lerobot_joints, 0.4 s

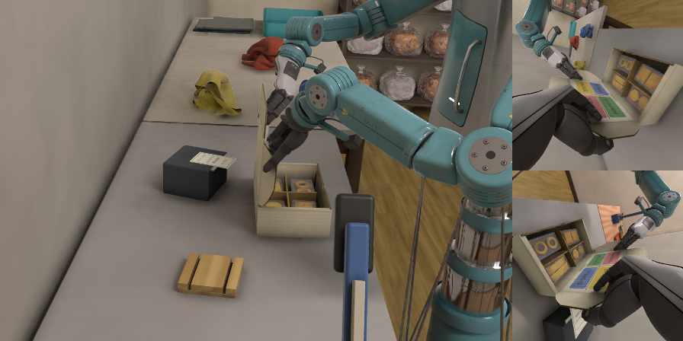R joints 47 43 -59 104 65 -47 -58, 496 -119 170, 53 3 -85, -7 100 -1, 21, tips 14 21 124, 15 71 125, 6 43 74. L joints 33 36 -41 108 55 -57 -58, 488 119 170, 53 0 -85, 0 100 0, 21, tips 14 -21 125, 16 -70 125, 6 -43 74. Torso joints 389. Base. Camera 529 1217 641, -1 -91 -41, -100 -1 5
{"right_j1.pos": 46.6, "right_j2.pos": 42.8, "right_j3.pos": -58.6, "right_j4.pos": 103.7, "right_j5.pos": 65.5, "right_j6.pos": -46.9, "right_j7.pos": -57.7, "right_grip.pos": 22, "right_thumb_x.pos": 14.1, "right_thumb_y.pos": 21.0, "right_thumb_z.pos": 124.1, "right_index_x.pos": 15.5, "right_index_y.pos": 70.5, "right_index_z.pos": 125.3, "right_middle_x.pos": 6.2, "right_middle_y.pos": 43.4, "right_middle_z.pos": 74.1, "left_j1.pos": 32.7, "left_j2.pos": 35.7, "left_j3.pos": -40.8, "left_j4.pos": 107.6, "left_j5.pos": 55.0, "left_j6.pos": -57.5, "left_j7.pos": -57.5, "left_grip.pos": 22, "left_thumb_x.pos": 13.8, "left_thumb_y.pos": -20.9, "left_thumb_z.pos": 124.6, "left_index_x.pos": 15.6, "left_index_y.pos": -70.4, "left_index_z.pos": 125.1, "left_middle_x.pos": 6.2, "left_middle_y.pos": -43.4, "left_middle_z.pos": 74.4, "t1.pos": 389.2, "forward.pos": 0.0, "left.pos": 0.0, "turn_left.pos": 0.0}

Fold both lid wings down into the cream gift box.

{"right_j1.pos": 39.7, "right_j2.pos": 37.7, "right_j3.pos": -55.0, "right_j4.pos": 112.0, "right_j5.pos": 34.5, "right_j6.pos": -55.4, "right_j7.pos": -23.9, "right_grip.pos": 20, "right_thumb_x.pos": 16.1, "right_thumb_y.pos": 23.0, "right_thumb_z.pos": 125.1, "right_index_x.pos": 14.5, "right_index_y.pos": 71.9, "right_index_z.pos": 125.2, "right_middle_x.pos": 6.3, "right_middle_y.pos": 43.5, "right_middle_z.pos": 74.8, "left_j1.pos": 26.9, "left_j2.pos": 28.5, "left_j3.pos": -39.6, "left_j4.pos": 114.7, "left_j5.pos": 27.2, "left_j6.pos": -64.8, "left_j7.pos": -31.1, "left_grip.pos": 20, "left_thumb_x.pos": 15.9, "left_thumb_y.pos": -23.2, "left_thumb_z.pos": 123.7, "left_index_x.pos": 14.4, "left_index_y.pos": -71.8, "left_index_z.pos": 126.0, "left_middle_x.pos": 6.2, "left_middle_y.pos": -42.8, "left_middle_z.pos": 74.0, "t1.pos": 389.2, "forward.pos": 0.1, "left.pos": -0.1, "turn_left.pos": 0.0}
